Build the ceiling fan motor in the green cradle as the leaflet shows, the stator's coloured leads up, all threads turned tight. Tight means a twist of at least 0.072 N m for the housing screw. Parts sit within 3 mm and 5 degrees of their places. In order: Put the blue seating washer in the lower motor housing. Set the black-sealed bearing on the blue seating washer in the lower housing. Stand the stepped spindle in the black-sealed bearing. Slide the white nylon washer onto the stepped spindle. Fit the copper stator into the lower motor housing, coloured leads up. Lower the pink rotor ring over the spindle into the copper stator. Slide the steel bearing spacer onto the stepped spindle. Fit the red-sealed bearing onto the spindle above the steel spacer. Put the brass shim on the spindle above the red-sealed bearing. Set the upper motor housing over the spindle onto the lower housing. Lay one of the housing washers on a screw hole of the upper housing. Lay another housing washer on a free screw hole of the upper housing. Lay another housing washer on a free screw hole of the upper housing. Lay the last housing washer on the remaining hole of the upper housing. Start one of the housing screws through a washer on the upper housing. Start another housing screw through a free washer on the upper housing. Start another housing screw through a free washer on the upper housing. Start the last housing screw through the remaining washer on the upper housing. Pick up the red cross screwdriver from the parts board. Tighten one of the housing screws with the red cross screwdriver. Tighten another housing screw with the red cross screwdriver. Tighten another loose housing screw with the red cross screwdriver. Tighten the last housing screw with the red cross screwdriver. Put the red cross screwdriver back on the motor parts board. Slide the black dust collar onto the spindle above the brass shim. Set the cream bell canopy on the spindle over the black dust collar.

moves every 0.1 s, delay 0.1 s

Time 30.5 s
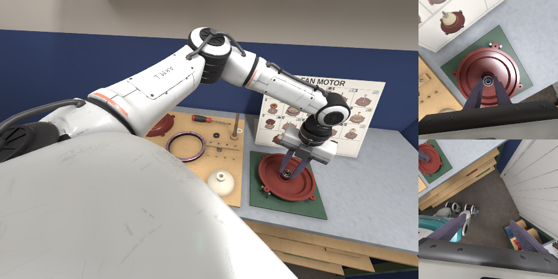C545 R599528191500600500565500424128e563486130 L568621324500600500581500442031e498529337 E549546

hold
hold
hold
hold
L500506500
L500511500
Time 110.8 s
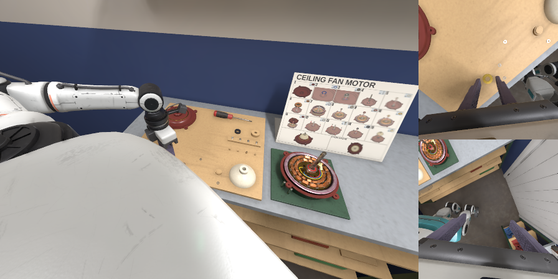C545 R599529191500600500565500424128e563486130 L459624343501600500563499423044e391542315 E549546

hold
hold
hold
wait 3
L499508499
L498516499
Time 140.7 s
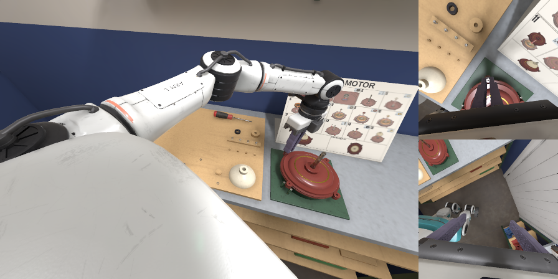C545 R599529191500600500565500424128e563486130 L576619348500600500587500549009e504539333 E549546

hold
L500502500500500500506
hold
hold
hold
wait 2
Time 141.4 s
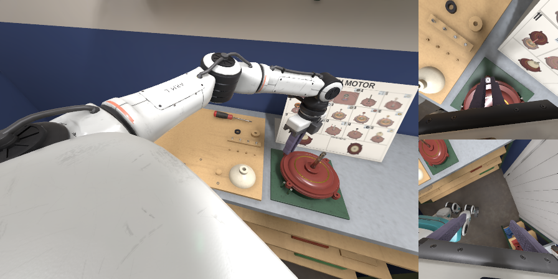C545 R599529191500600500565500424128e563486130 L577619348500600500587500549015e504539334 E549546

L499501500
L492494499500503500500
L484486499500507501500
L472486499500512500500
L462492497500516500500
L457496497500518500500e457490521
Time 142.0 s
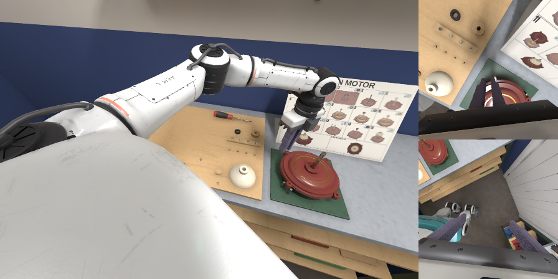C545 R599529191500600500565500424128e563486130 L567615348500600501593499536015e491535342 E549546

L456496497499518501503e457492517
L455497497499518501500e457495514
L455498497499518501500e457496511
L457499497499518501500e459498508
L460498497500518501500e461499505
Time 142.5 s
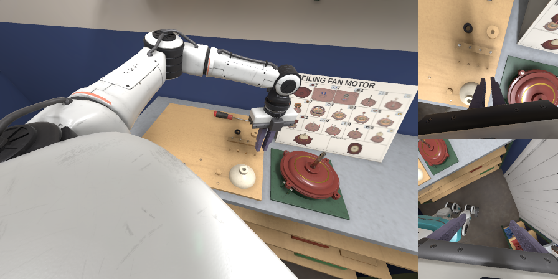C545 R599529191500600500565500424128e563486130 L543613346501600500600499502018e466532349 E549546

L460499497500518501500e461500503
L459500497499518501500e461501501
L458501497499518501500e462500498
L457502497500518501500
L458503497500518501500
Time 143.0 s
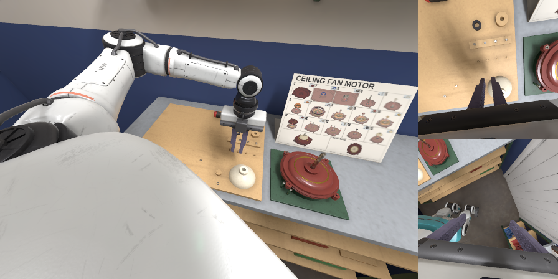C545 R599529191500600500565500424128e563486130 L520613344501600500595499467018e443532349 E549546

L458505497500518501500
L458507497500518501500
L459509497500518501500
L460510497499518501500
L460511497499518501500
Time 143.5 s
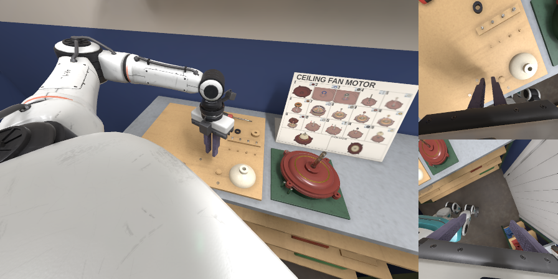C545 R599529191500600500565500424128e563486130 L497616342501600500577500437018e420537341 E549546

L460513497500518501500
L461515497500518501500
L466513498500516501500
L472511498500513500500
L484506499500507500500
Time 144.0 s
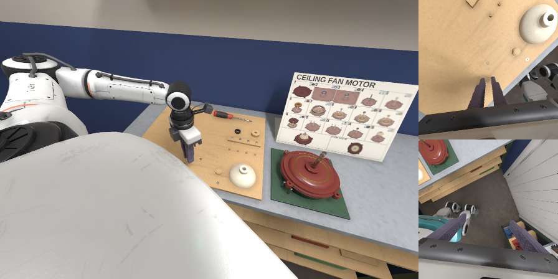C545 R599529191500600500565500424128e563486130 L476623341500600500553500415018e402540329 E549546

L495502499
hold
hold
hold
hold
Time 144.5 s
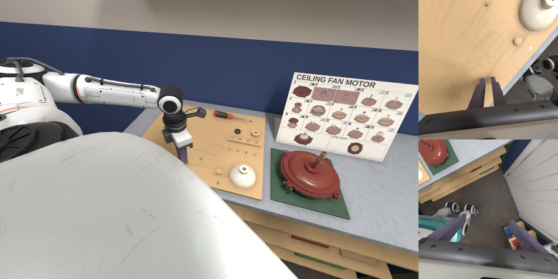C545 R599529191500600500565500424128e563486130 L473624340500600500549500413018e401540328 E549546

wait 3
L499508500500501500500
L499516500
L499515500
L499510499
L500505500
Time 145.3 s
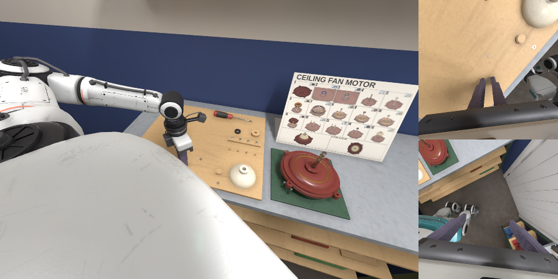C545 R599529191500600500565500424128e563486130 L473630340500600500549500413018e402540329 E549546

hold
L500502500500500500494
hold
hold
L500502500500500500496
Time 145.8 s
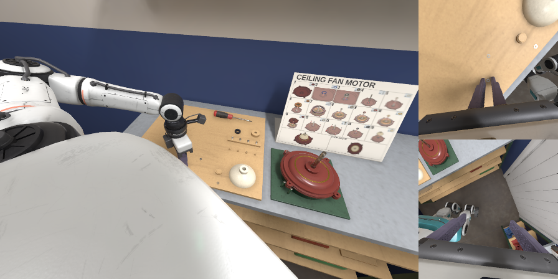C545 R599529191500600500565500424128e563486131 L473630340500600500549500413012e403540329 E549546

hold
L500502500500500500497
hold
hold
L500502500500500500504
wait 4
L503493499
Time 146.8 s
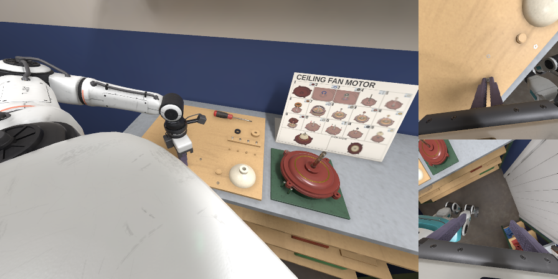C545 R599529191500600500565500424128e563486131 L473630340500600500549500413009e403540329 E549546

L508483498
L522477495
L536476491
L543477489
Re501500500 L546477489e544487528
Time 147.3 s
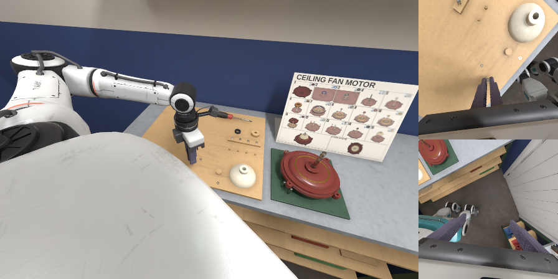C545 R599529191500600500565500424128e562486130 L487619337500600500549500413009e414538338 E549546

L547480488
L549484488
L550489487
L550493487
L551497487
